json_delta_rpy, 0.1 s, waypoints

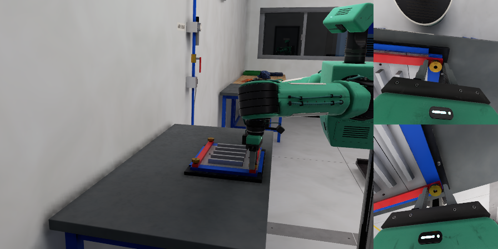R 394 -170 909, 0 0 -100, -17 -99 -1, 39. L 396 155 909, 1 0 -100, 8 100 0, 39. Base. Camera 333 1441 1356, 24 -94 -23, -97 -25 1

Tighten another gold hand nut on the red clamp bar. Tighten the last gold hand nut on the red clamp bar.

{"right": {"position": {"x": 0.0, "y": 0.3, "z": 1.3}, "rotation": {"roll": 0.0, "pitch": 0.0, "yaw": 29.0}}, "left": {"position": {"x": -0.1, "y": -0.2, "z": 0.3}, "rotation": {"roll": -0.4, "pitch": 0.3, "yaw": 29.5}}, "base": {"forward": 0.2, "left": 0.4, "turn_left": 0.0}}
